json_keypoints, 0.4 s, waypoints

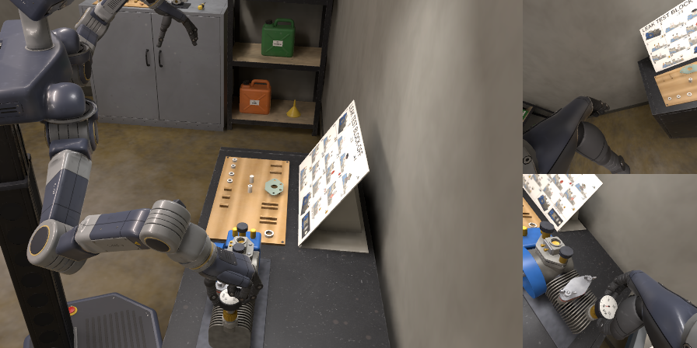R 341 -662 174, 1 0 -100, 100 -6 1, 39, tips 16 17 125, 24 70 125, 6 71 125, -10 43 56, -22 42 51. L 422 297 359, 0 0 -100, -100 0 0, 96, tips 15 12 123, 21 -106 124, 4 -106 125, -13 -107 122, -28 -104 102. Base. Camera 155 -1294 887, 29 79 -55, 95 -32 4
{"right": {"points": [340.4, -661.5, 293.7, 311.8, -660.1, 173.4, 370.7, -663.5, 173.9], "thumb": [15.5, 16.7, 124.5], "index": [23.8, 70.3, 125.1], "middle": [6.4, 71.0, 124.9], "ring": [-10.0, 43.3, 55.7], "little": [-21.7, 41.5, 50.6]}, "left": {"points": [422.6, 297.0, 479.5, 364.3, 297.2, 359.6, 480.3, 297.2, 359.3], "thumb": [15.1, 12.0, 123.1], "index": [21.1, -105.7, 124.2], "middle": [4.0, -106.2, 125.3], "ring": [-12.5, -106.9, 121.5], "little": [-28.1, -104.4, 102.2]}, "base": [0.0, 0.0, 0.000]}

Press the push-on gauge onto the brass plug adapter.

{"right": {"points": [340.5, -661.4, 288.0, 319.6, -660.4, 167.9, 363.2, -662.9, 168.2], "thumb": [17.5, 46.7, 116.5], "index": [21.8, 56.3, 122.1], "middle": [5.4, 58.0, 120.9], "ring": [-10.3, 42.7, 55.9], "little": [-21.2, 41.1, 51.5]}, "left": {"points": [422.5, 297.1, 479.5, 364.2, 297.4, 359.6, 480.2, 297.5, 359.3]}}
